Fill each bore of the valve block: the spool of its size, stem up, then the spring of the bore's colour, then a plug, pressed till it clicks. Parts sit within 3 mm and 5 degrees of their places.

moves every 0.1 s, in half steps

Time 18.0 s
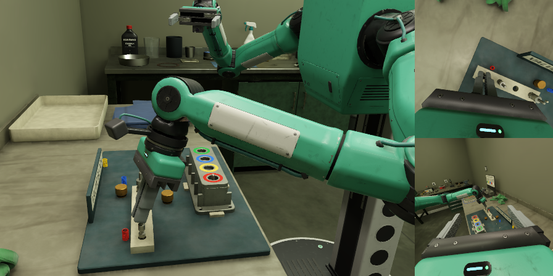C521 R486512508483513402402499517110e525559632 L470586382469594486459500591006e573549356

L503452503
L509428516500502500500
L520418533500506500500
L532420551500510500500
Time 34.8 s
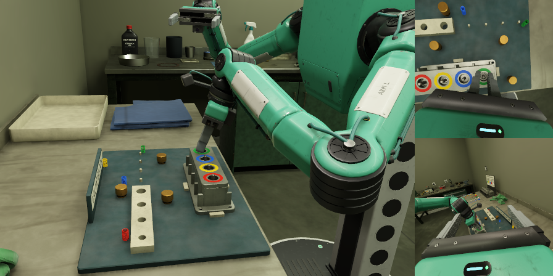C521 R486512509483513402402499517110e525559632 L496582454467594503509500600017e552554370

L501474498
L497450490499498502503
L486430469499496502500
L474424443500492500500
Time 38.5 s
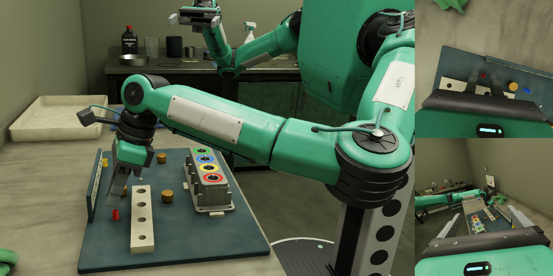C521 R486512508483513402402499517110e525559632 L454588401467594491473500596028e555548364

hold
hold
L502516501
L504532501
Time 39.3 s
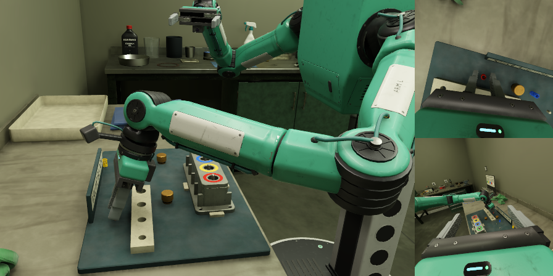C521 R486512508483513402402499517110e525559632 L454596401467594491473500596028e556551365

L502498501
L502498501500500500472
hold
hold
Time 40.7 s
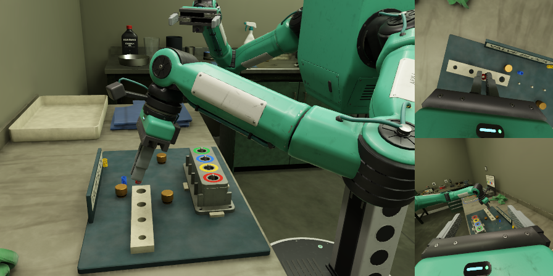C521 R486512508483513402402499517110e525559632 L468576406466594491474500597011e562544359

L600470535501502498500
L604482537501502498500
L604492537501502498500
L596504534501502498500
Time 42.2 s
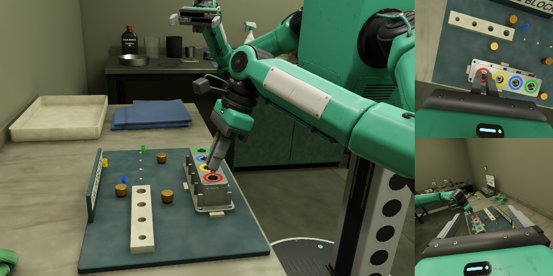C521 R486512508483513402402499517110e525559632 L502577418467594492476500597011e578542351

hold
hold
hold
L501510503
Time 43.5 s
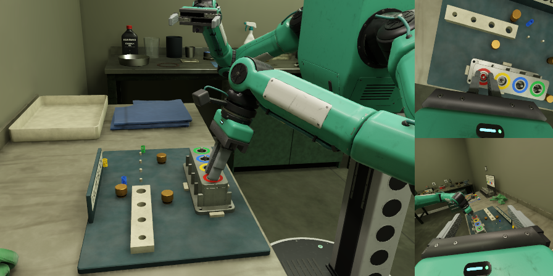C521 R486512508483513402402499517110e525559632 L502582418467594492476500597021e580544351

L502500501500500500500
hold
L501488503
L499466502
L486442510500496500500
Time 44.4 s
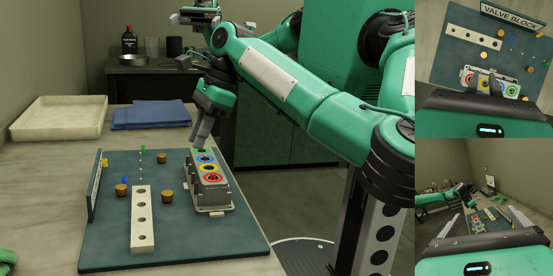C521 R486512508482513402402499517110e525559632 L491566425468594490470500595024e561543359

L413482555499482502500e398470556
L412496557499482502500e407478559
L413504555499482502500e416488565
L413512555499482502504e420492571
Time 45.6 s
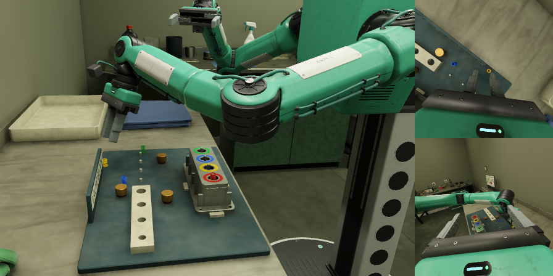C521 R486512509483513402402499517110e525559632 L440579458473594478438501579028e519541404

L478548513
L492530504501500503500
L501516498
hold
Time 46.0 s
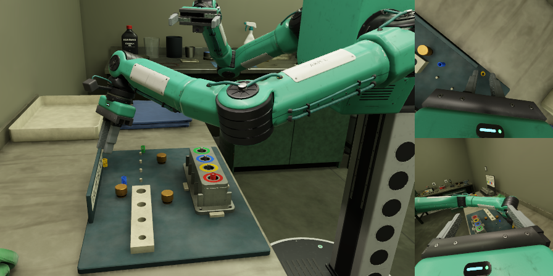C521 R486512509483513402402499517110e525559632 L435589460473594478436500577028e518544408

hold
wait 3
L503498497
hold
L503498497
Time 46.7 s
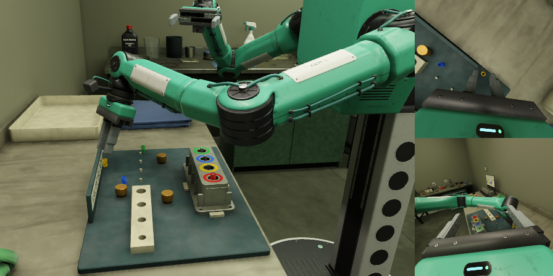C521 R486512509483513402402499517110e525559632 L436589460473594478437500577028e518544407

hold
hold
L501514498
L501528498
L501534498
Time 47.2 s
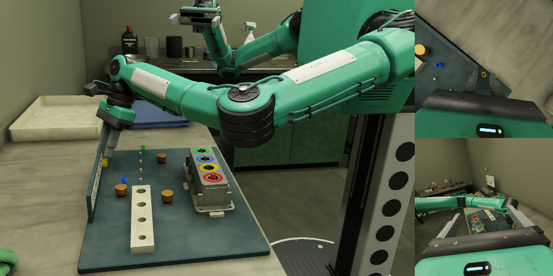C521 R486512509483513402402499517110e525559632 L436591460473594478437500577028e518546407

L500528500
L502516501
hold
hold
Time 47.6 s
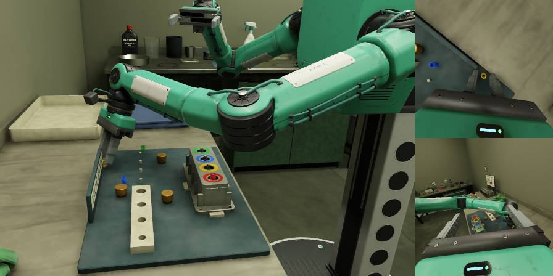C521 R486512509483513402402499517110e525559632 L435596460473594478437500577028e519547408

L503498499500500500472
hold
hold
hold
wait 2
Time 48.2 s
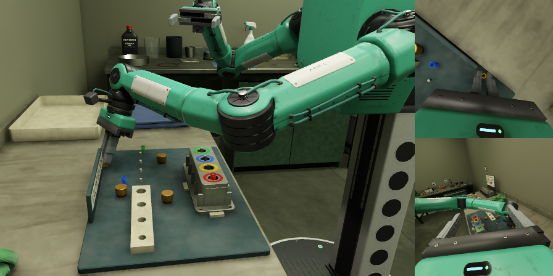C521 R486512509483513402402499517110e525559632 L435596460473594478437500577010e519547408

L503472497
L508446495500502500500
L526424488500506500500
L546416481500512500500
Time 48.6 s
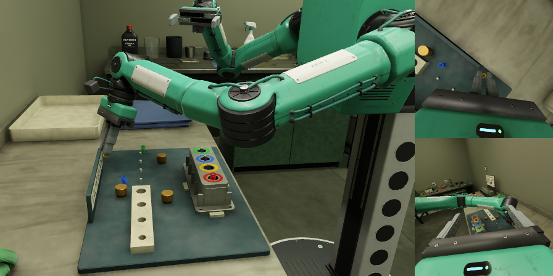C521 R486512509483513402402499517110e525559632 L437587459472594478438500579010e519544405

L566418471500518500500
L580432464501522498500
L590448459501524498500
L595460457501524498500
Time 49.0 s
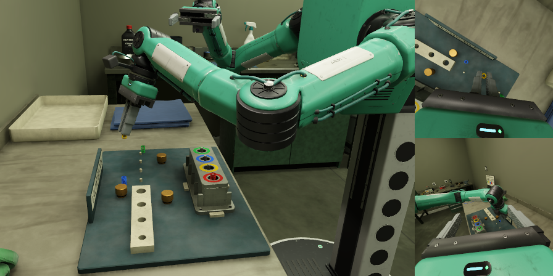C521 R486512509483513402402499517110e525559632 L450573453469593482449500586010e526539389

L600472456501526498500
L602480455501526498500
L602490455499526497500
L605496454499526497500
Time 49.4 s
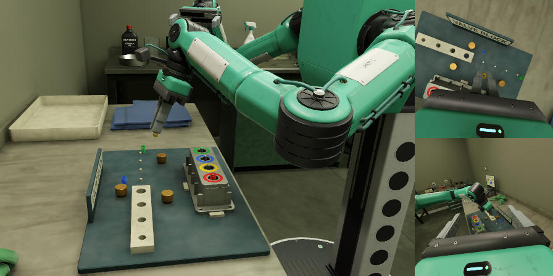C521 R486512509483513402402499517110e525559632 L473567443466593488468500595010e540538372

L605504454501524498500
L602512455501522498500
L595526458501518498500
L584536465501514498500
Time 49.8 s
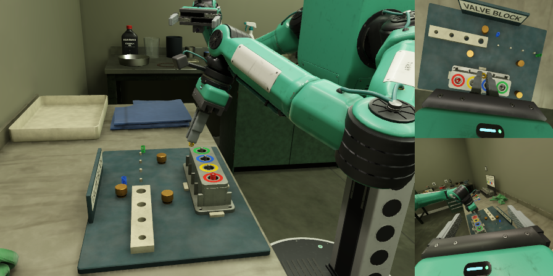C521 R487512508483513402402499517110e525559632 L493570433465593494483500599010e559538358

L558538477501508498500
L530532488
L512520496500502500500
hold
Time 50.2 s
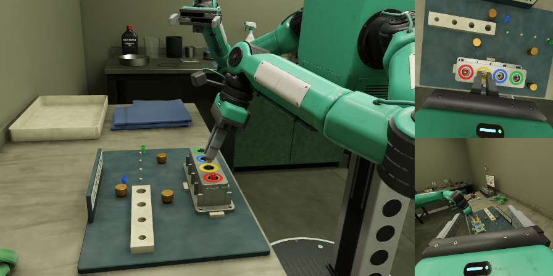C521 R486512508483513402402499517110e525559632 L501576430465594495487500599010e569539354

hold
hold
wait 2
L499498502
hold
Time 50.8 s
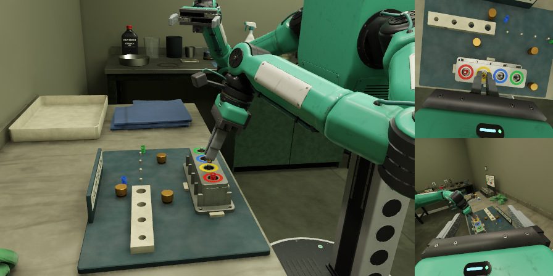C521 R486512508483513402402499517110e525559632 L501577430465594496487500599010e569539354

hold
hold
L504510501
L504520501
L502526501
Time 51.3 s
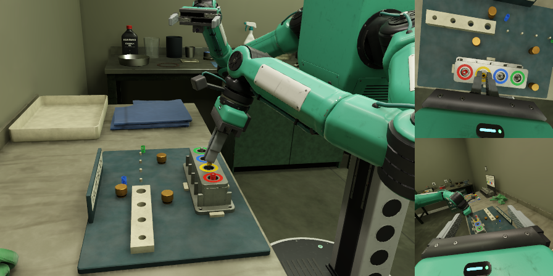C521 R486512508483513402402499517110e525559632 L501578430465594496487500599010e569540354

L502524501
L504514501
hold
hold
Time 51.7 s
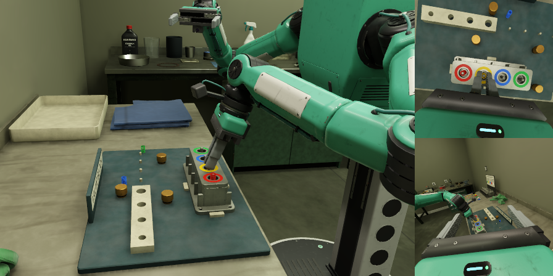C521 R486512508483513402402499517110e525559632 L501582430465594496487500599010e570541354

L502498501500500500510
hold
hold
hold
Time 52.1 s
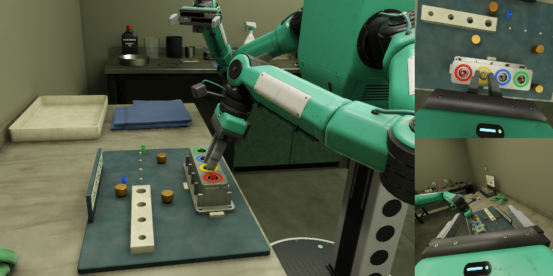C521 R486512508483513402402499517110e525559632 L501582430465594496487500599020e570541354

L500486500
L497464501
L480444503500500500503
L450434507500502500500e451476518
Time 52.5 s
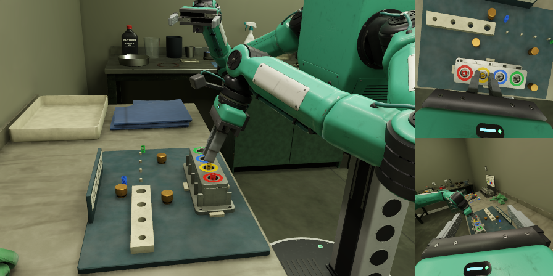C521 R487512508483513402402499517110e525559632 L499576430465594496487500599023e567539355

L422444509498504499500
L403470513498504499500
L397498513500506500504
L397516513500506500500
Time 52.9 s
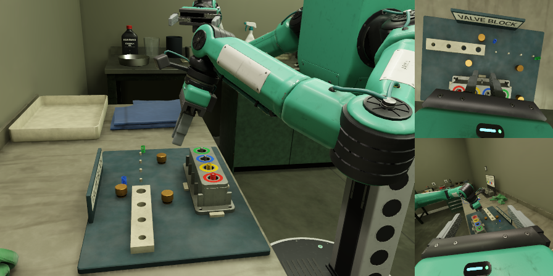C521 R486512508483513402402499517110e525559632 L480569433466594497491500600027e554537361

L400530512500506500500
L402540510
L411552509499504502500
L424560508499504502500
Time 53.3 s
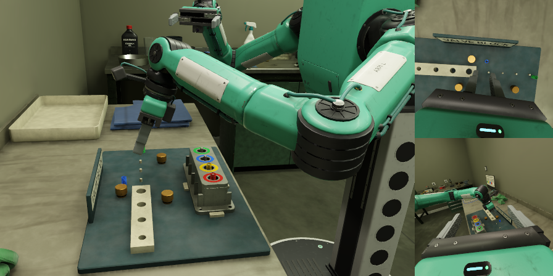C521 R486512508483513402402499517110e525559632 L462576435467594498493500600027e543541371

L444560507499504502500
L469550503
L489532500
L501514498
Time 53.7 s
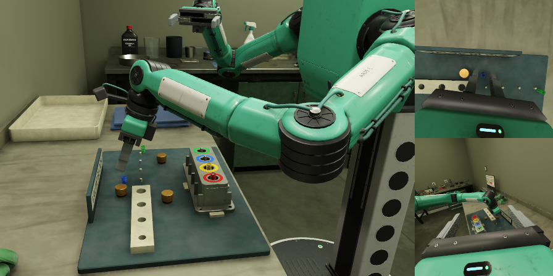C521 R486512509483513402402499517110e525559632 L451588437467594498496500600027e540545376

hold
hold
hold
hold
L502516501
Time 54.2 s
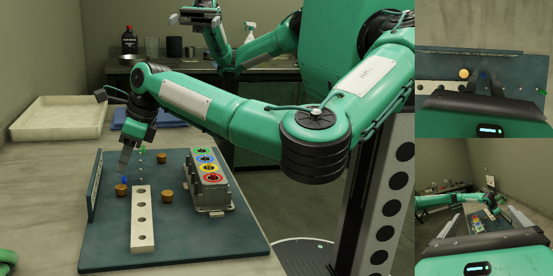C521 R486512509483513402402499517110e525559632 L451588437466594498496500600027e540545375

L504530501
L504536501
L502526501
L502516501e499502502
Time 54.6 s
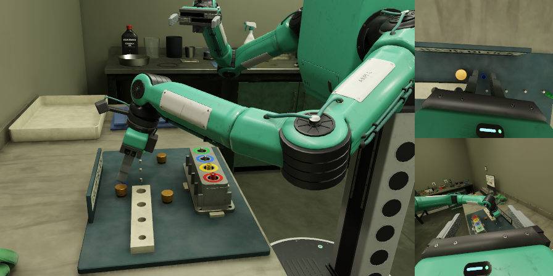C521 R486512509483513402402499517110e525559632 L451594437466594498496500600027e541548376

hold
hold
L502498501500500500472
hold
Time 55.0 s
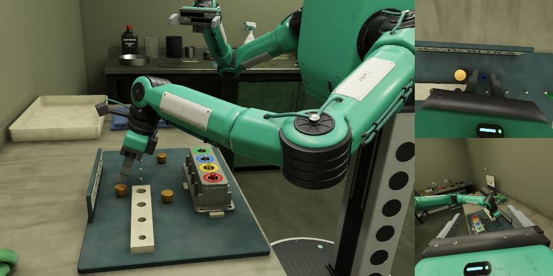C521 R486512509483513402402499517110e525559632 L451596437466594498496500600024e541548376

hold
hold
hold
hold
L504478500
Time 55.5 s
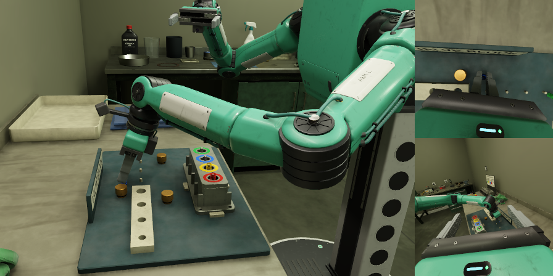C521 R486512509483513402402499517110e525559632 L451596437466594498496500600010e540548376

L508454501
L525428503
L545418506
L567422508500502500500
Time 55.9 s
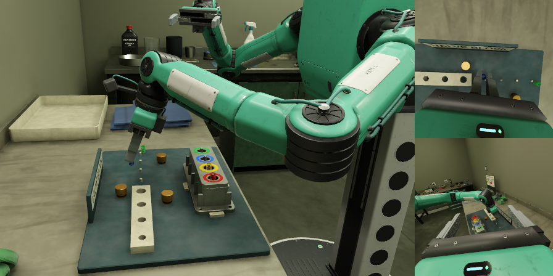C521 R486512509483513402402499517110e525559632 L458581438466594498496500600010e541543373

L582440509
L592454511501502498500
L600466512501502498500
L603480511501502498500
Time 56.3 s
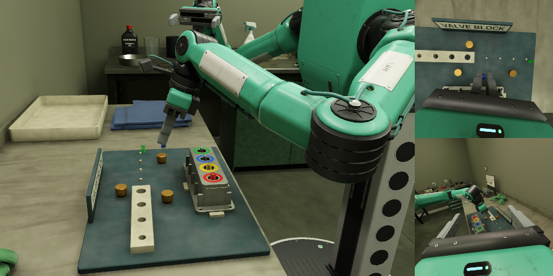C521 R486512509483513402402499517110e525559632 L477572440465594499497500600010e548540366

L605492511501502498500
L598506513
L586516511501502498500e533504480
L559526507e525504486
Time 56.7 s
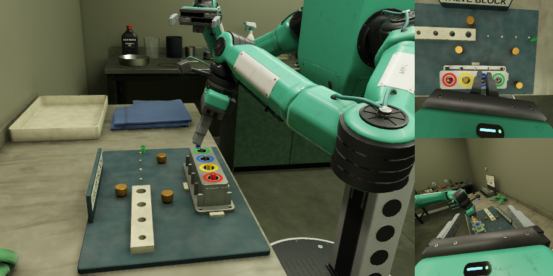C521 R486512508483513402402499517110e525559632 L495574442466594499499500600010e556540361

L533526504
L514516503
hold
hold
hold
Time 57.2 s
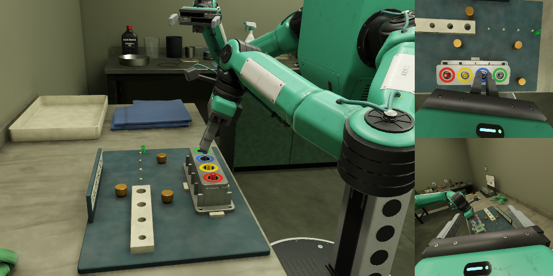C521 R486512508483513402402499517110e525559632 L498577442466594499499500600010e558541360

L503506499
L503514499
L503520499
L503518499
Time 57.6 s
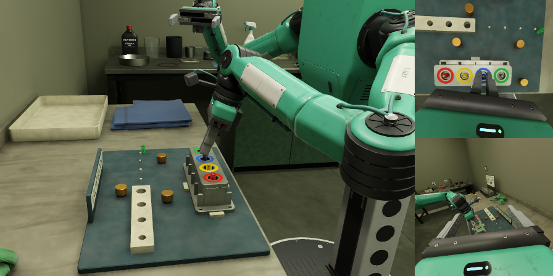C521 R486512508483513402402499517110e525559632 L498580442466594500499500600010e558542360

L502516501
L502514501
L502510501
hold
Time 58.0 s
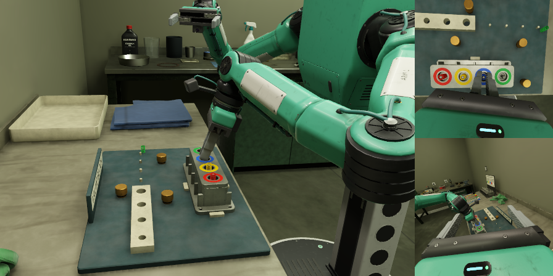C521 R486512508483513402402499517110e525559632 L498583442466594500499500600010e559544360

hold
L502498501500500500511
hold
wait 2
L502496501
